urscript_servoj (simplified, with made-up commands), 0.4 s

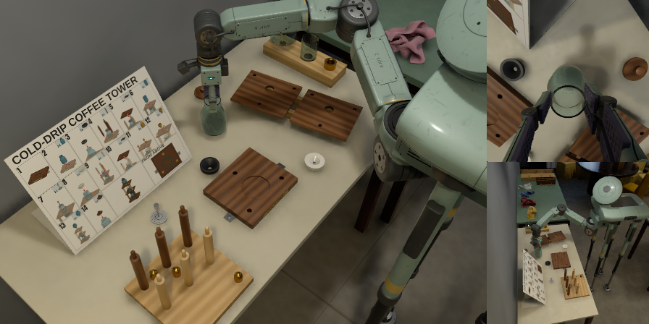R joints 42 109 -95 91 -70 85 1, 771 37 138, 0 0 -100, 72 -69 0, 47. Torso joints 611. Base. Camera 41 770 1156, 40 -48 -78, -76 -65 0
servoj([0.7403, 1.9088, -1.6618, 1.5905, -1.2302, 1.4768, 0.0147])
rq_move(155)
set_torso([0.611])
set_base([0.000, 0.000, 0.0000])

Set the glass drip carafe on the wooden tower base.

servoj([0.8318, 1.8988, -1.4643, 1.8589, -1.2180, 1.5779, 0.1487])
rq_move(181)
set_base([0.000, 0.000, 0.0001])
